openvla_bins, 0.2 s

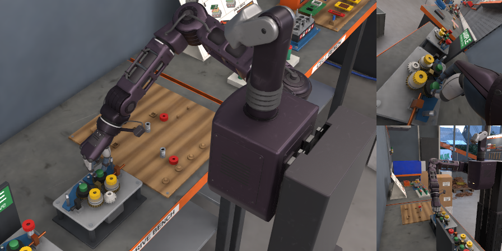R -233 118 1358, -3 75 66, -73 44 -53, 8, tips 13 25 104, 13 51 106, 6 38 53, -9 35 47, -18 35 43. Base. Camera 1990, 3 -75 -67

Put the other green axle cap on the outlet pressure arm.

128 128 127 128 128 128 0 128 125 129 128 131 129 128 128 128 128 128 128 128 128 128 128 128 128
